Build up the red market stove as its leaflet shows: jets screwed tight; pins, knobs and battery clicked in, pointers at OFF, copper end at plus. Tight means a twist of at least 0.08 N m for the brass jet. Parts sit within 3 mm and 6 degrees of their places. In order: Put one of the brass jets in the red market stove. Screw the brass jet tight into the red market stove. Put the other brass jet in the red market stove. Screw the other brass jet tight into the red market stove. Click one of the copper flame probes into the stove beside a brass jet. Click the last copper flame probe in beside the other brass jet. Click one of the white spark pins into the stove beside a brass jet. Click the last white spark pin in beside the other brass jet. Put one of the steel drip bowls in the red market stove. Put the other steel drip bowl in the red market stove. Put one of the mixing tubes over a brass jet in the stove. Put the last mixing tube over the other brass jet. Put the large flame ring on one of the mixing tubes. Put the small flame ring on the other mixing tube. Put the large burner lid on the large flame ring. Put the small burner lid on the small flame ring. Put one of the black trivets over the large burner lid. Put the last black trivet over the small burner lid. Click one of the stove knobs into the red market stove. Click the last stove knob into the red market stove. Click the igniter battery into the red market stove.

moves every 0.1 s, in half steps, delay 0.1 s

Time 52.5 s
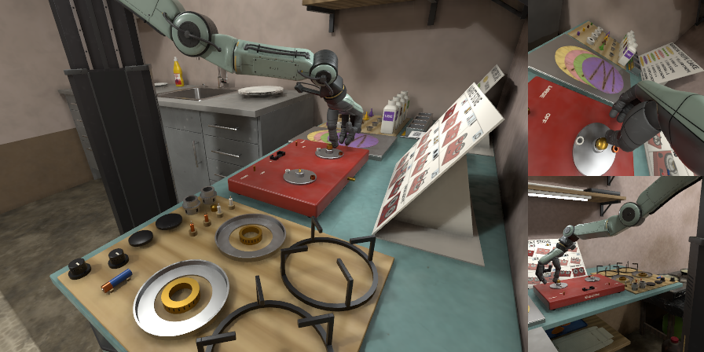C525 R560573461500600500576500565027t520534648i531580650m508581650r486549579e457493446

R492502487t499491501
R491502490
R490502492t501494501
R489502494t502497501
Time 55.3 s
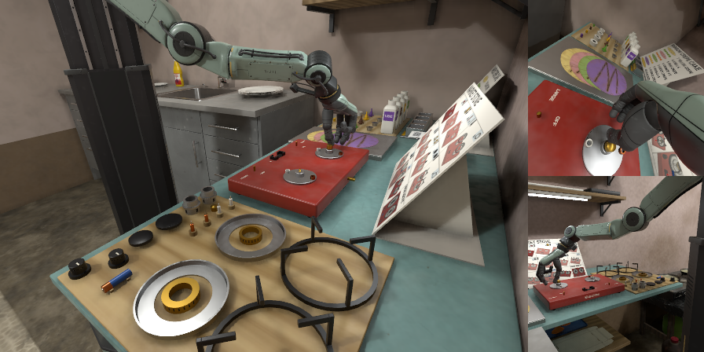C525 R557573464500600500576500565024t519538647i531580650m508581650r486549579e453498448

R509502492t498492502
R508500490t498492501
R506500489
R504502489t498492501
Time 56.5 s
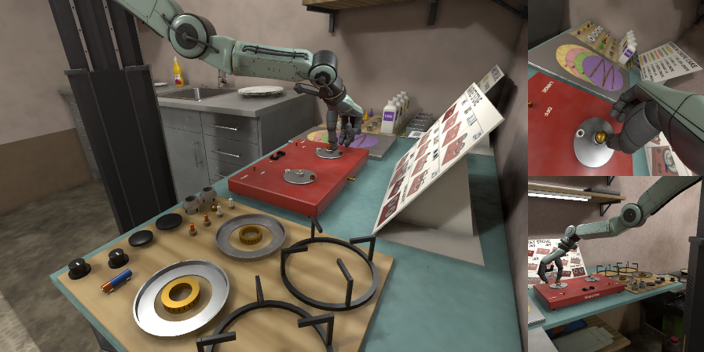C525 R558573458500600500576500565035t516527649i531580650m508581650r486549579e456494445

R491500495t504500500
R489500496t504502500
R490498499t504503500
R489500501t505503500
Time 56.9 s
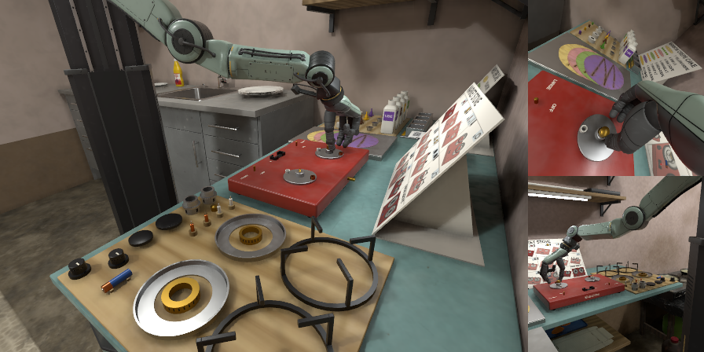C525 R557574457500600500576500565035t517527649i531580650m508581650r486549579e454497444

R489500502t505504500
R488500504t505505499
R491498508
R492498510t505506499
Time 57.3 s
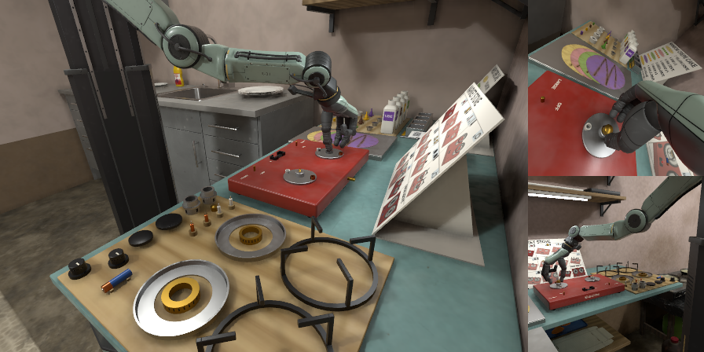C525 R555574457500600500576500565034t518528649i531580650m508581650r486549579e451499445

hold
Rt505507499
Rt505508499
Rt504509499
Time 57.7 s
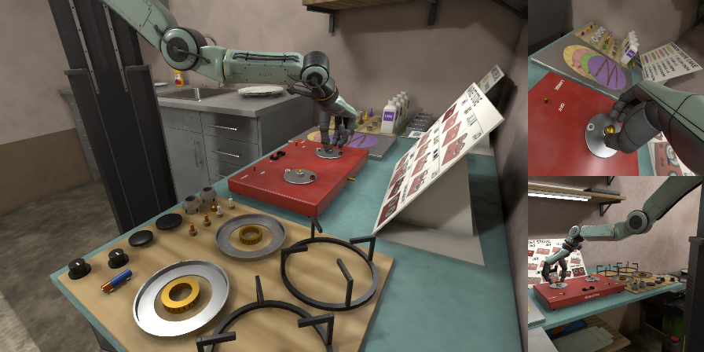C525 R553574458500600500576500565034t520527649i531580650m508581650r486549579e450501445

Rt504510499
R500498506t504511499
R499498508
R500498513t503511498
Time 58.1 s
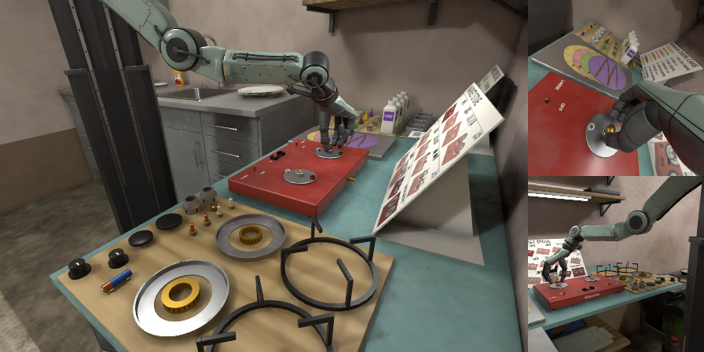C525 R553574458500600500576500565033t520529649i531580650m508581650r486549579e449501445

R501498515t503512498
R501498515t503513497
R503498516
R507498515t501514497
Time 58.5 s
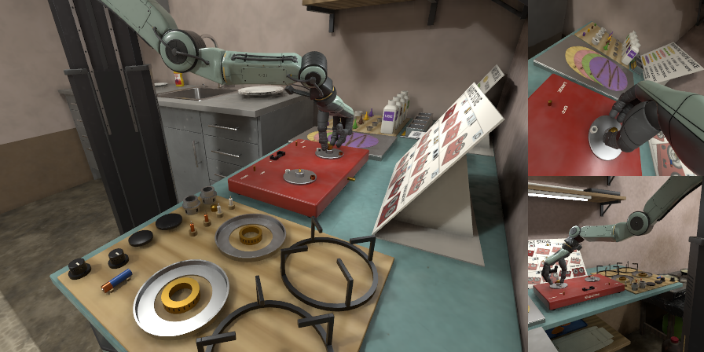C525 R552574460499600500576501565032t523529649i531580650m508581650r486549579e449502446

R511496512t499512497
R511494510t496510497
R510496508t494505498
R509498505t494500500
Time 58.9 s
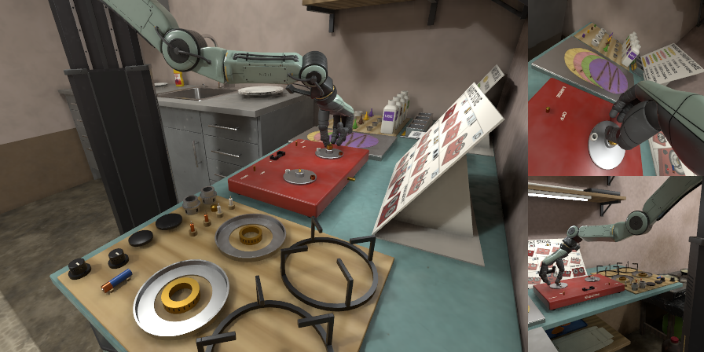C525 R553574463500600500576500565020t524542646i531580650m508581650r486549579e449502447

R509500505t495496501
R509500503t495494502
R510500501t496493502
R508500501t496492502
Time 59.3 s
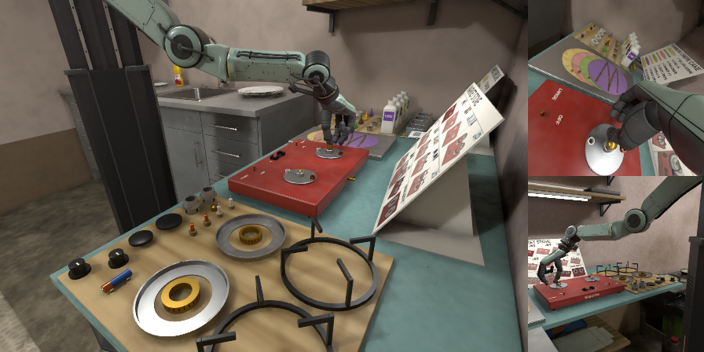C525 R555573464500600500576500565022t520540647i531580650m508581650r486549579e451499448

R509500499t497492501
R510500495t497492501
R511500493t497492501
R507502492t497492501
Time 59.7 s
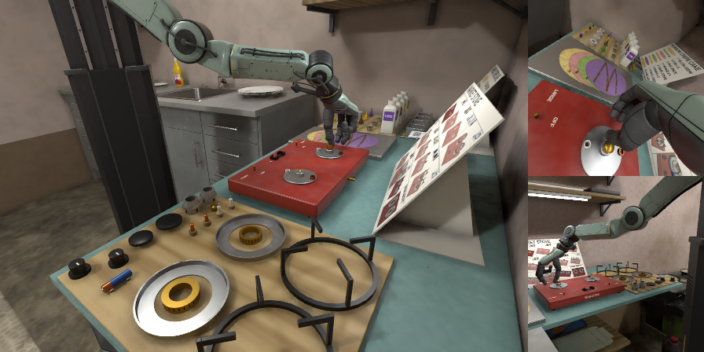C525 R557573464500600500576500565026t520535648i531580650m508581650r486549579e454497448

R505502491
R504502489t497492501
R505502487
R503502486t497491501
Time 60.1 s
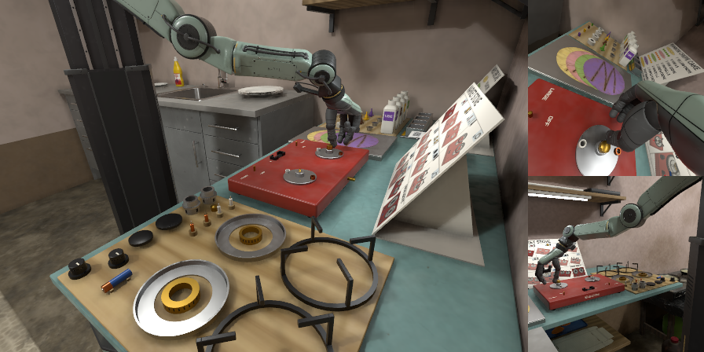C525 R559573463500600500576500565028t519534648i531580650m508581650r486549579e456494447

R498502487
R496502488
R495502490t499492501
R493502489t501492501
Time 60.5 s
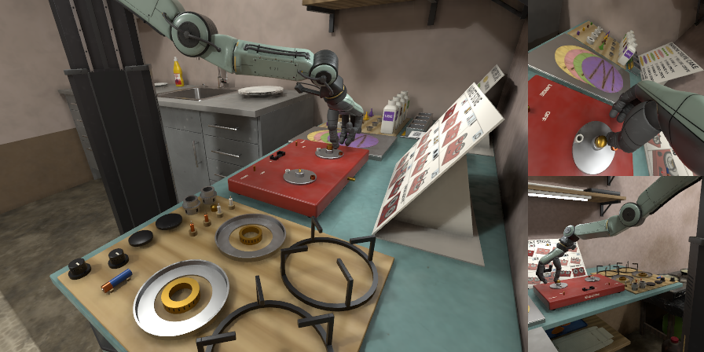C525 R560573460500600500576500565030t516531648i531580650m508581650r486549579e457493446

R492502491
R492502493t503497500
R492500493t504500500
R489500494t504501500
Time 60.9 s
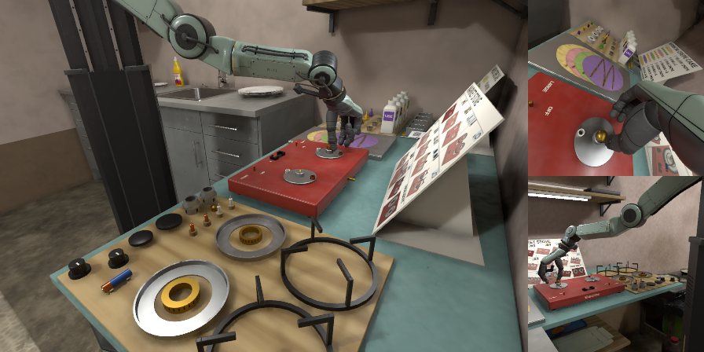C525 R558574458500600500576500565036t516526649i531580650m508581650r486549579e456494445

R489500496t505502500
R489500496t505503500
R490498499t505504500
R490500503t505504500
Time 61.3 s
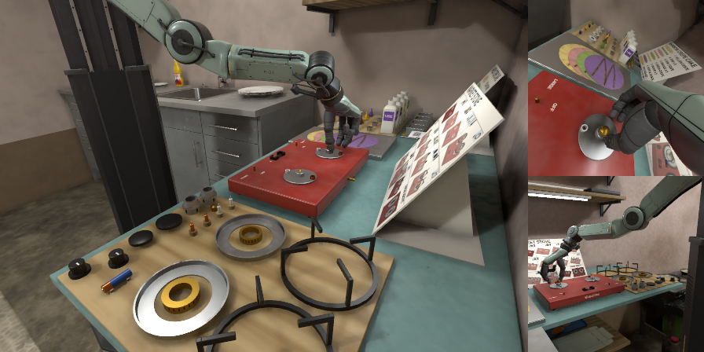C525 R556574457500600500576500565034t518527649i531580650m508581650r486549579e453497444

R490500505t504505500
R489498507t505505500
R490500509
R492500510t505506500
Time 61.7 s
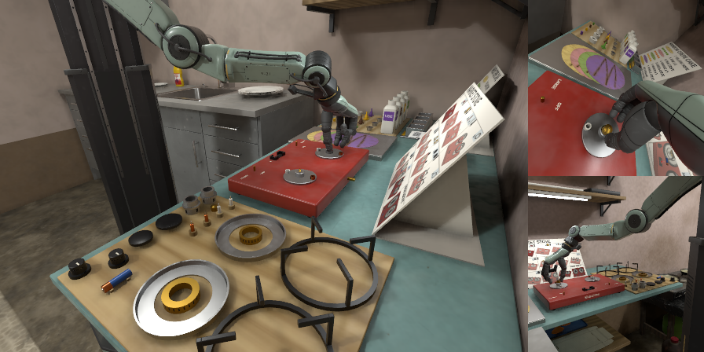C525 R554573457500600500576500565033t518528649i531580650m508581650r486549579e451500445

R495500509
Rt505508499
hold
Rt505509498
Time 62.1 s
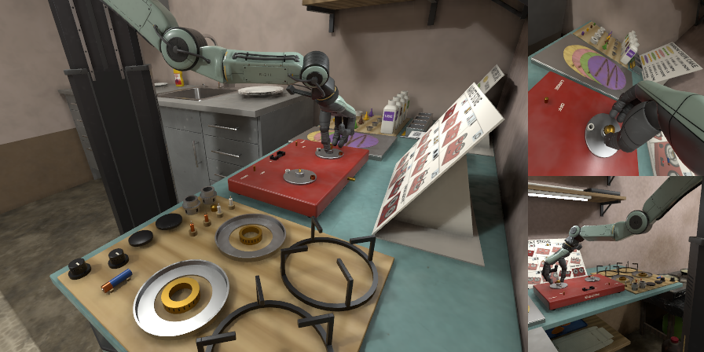C525 R553574457500600500576500565034t519528650i531580650m508581650r486549579e450501445

Rt505510498
R496498501t505510498
R491498497t504511498
R487500494
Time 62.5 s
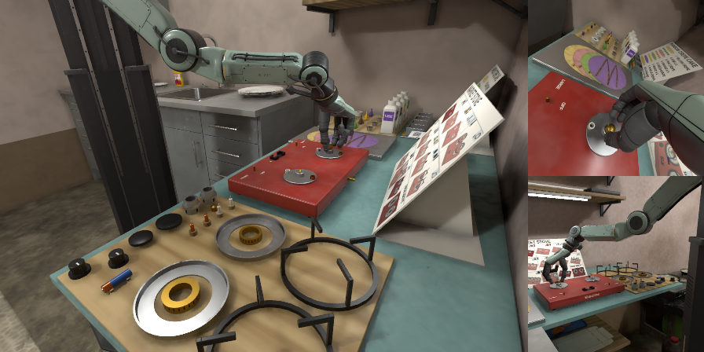C525 R552574457500600500576500565030t521531649i531580650m508581650r486549579e449501445

R487500494t500504499i500498500m500499500
R493500496t498498500i500495500m500495500
Rt497495501
Ri500495500m500495500
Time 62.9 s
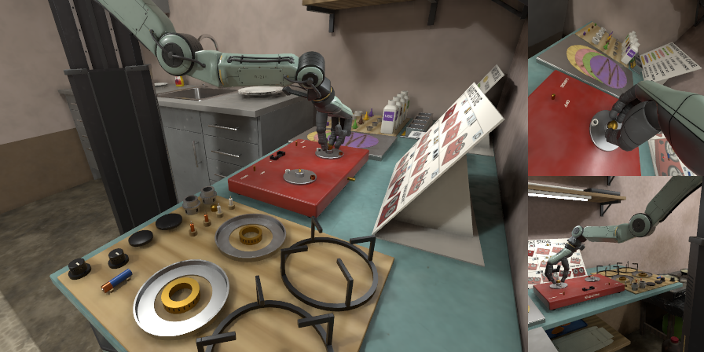C525 R550574456500600500576500565023t521535648i531577650m508578650r486549579e446504444

Ri500495500m500495500
Rt499499500i500495500m500495500
R498498499i500495500m500495500
Ri500495500m500495500
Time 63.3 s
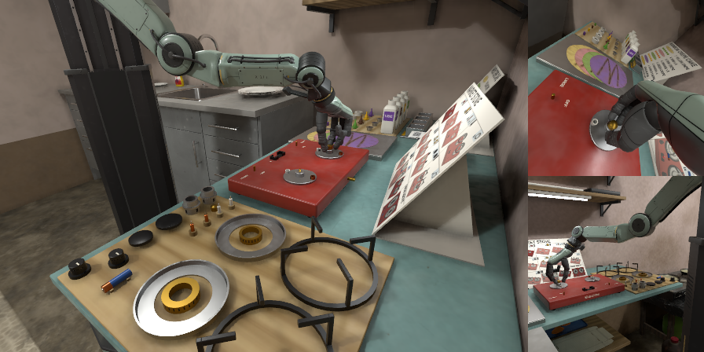C525 R550574456500600500576500565020t520532649i531572650m508572650r486549579e447504444

Ri500499500m500495500
Rt500502500i499498499m500499500
Rt501508498i499495498m500498498r500500499
Rt501516496i498491497m499494496r500500497
Rt502523493i498487496m499490495r500500496
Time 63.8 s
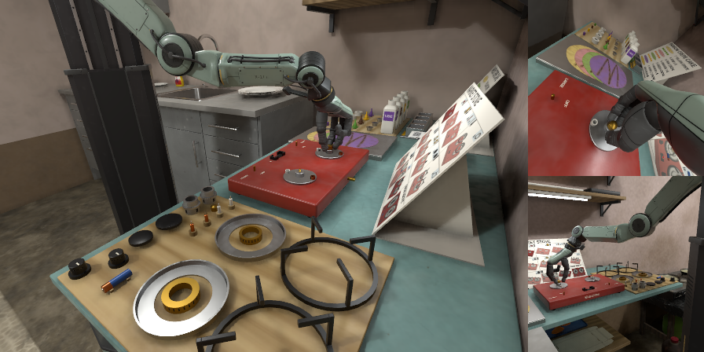C525 R551574456500600500576500565017t520534648i531570650m508570650r486549579e446504444

Rt502520493i497487495m499490495
R499498497500502500500t502519494i497487495m500490496r500500497
R500498500500518500500i497486495r500500497
R500498500500534500500r500501497
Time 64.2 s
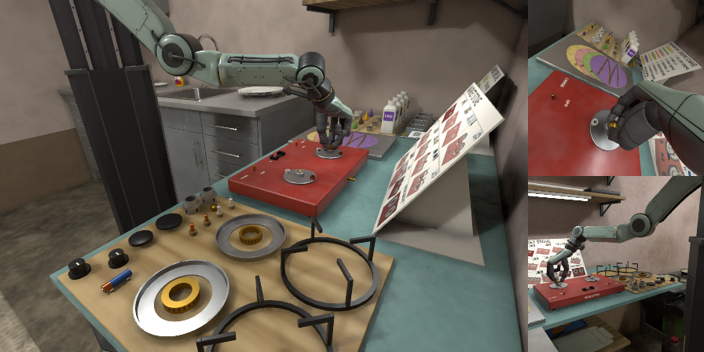C525 R550574456500600500576500564008t520541647i531569650m507567648r486549575e446504444

R498498499500544500500t502516495i498488496m499492497r500501497
R498500499500552500500t502518494i497487495m499491496r500501497
R500500500500554500500t502519494r500501497
R500500500498552499500r500501497
